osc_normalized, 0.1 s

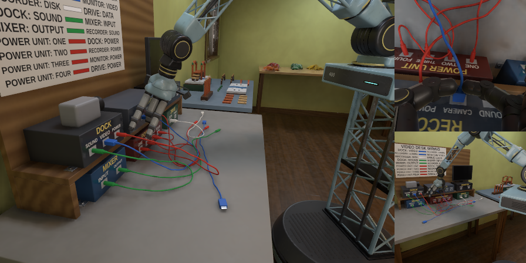R 902 16 139, 32 -12 -94, 29 96 -3, 6, tips 0 -17 157, 30 110 168, 0 12 159, -30 111 168. Camera 848 884 421, -12 -93 -35, -99 12 2

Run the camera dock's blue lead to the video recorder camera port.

[-0.003, -0.003, 0.002, -0.003, -0.005, -0.002, 0.81, 0.000, -0.013, 0.001, 0.000, 0.017, -0.015, 0.000, 0.015, 0.002, 0.000, 0.006, -0.004]
